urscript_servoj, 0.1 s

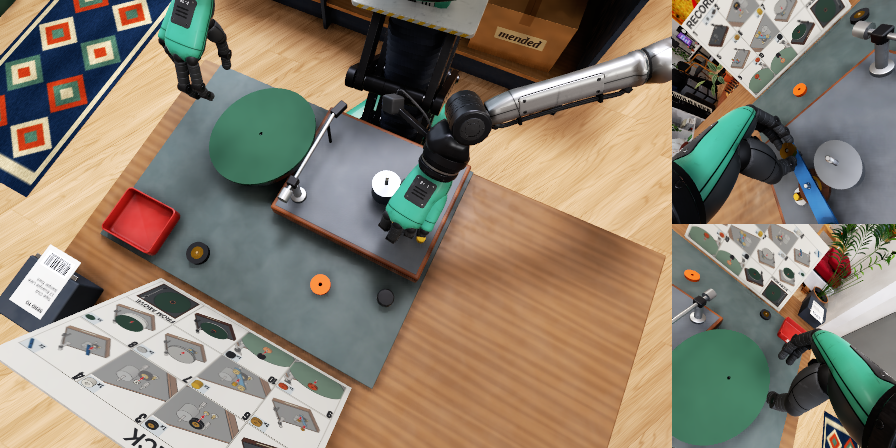R joints 100 75 -73 133 -109 86 -119, 441 -230 1050, 0 0 -100, 100 -8 0, 50, tips 15 14 124, 24 79 125, 6 79 125, -10 40 66, -22 39 60. L joints 123 52 -120 117 -114 52 -117, 524 143 941, 0 -1 -100, -98 21 0, 15, tips 16 -31 124, 24 -62 125, 5 -61 125, -10 -40 62, -21 -39 56. Torso joints 231. Base. Camera 745 164 1588, -25 -18 -95, -40 92 -6
servoj([1.7526, 1.3130, -1.2744, 2.3273, -1.9071, 1.5060, -2.0693]) # right
rq_move(123) # right
set_thumb([0.015, 0.014, 0.124]) # right
set_index([0.024, 0.079, 0.125]) # right
set_middle([0.006, 0.079, 0.125]) # right
set_ring([-0.010, 0.040, 0.066]) # right
set_little([-0.022, 0.039, 0.060]) # right
servoj([2.1464, 0.9157, -2.1013, 2.0340, -1.9966, 0.9080, -2.0438]) # left
rq_move(214) # left
set_thumb([0.016, -0.031, 0.124]) # left
set_index([0.024, -0.062, 0.125]) # left
set_middle([0.005, -0.061, 0.125]) # left
set_ring([-0.010, -0.040, 0.062]) # left
set_little([-0.021, -0.039, 0.056]) # left
set_torso([0.231])
set_base([0.000, 0.000, 0.0000])

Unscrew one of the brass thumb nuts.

servoj([1.7524, 1.3137, -1.2746, 2.3272, -1.9071, 1.5051, -2.0698]) # right
rq_move(122) # right
set_index([0.024, 0.080, 0.125]) # right
set_little([-0.021, 0.039, 0.060]) # right
servoj([2.1232, 0.7719, -2.0586, 2.0227, -2.0646, 1.2424, -1.4983]) # left
rq_move(254) # left
set_thumb([0.017, -0.053, 0.116]) # left
set_index([0.022, -0.049, 0.121]) # left
set_middle([0.005, -0.050, 0.121]) # left
set_ring([-0.010, -0.040, 0.059]) # left
set_little([-0.021, -0.039, 0.054]) # left
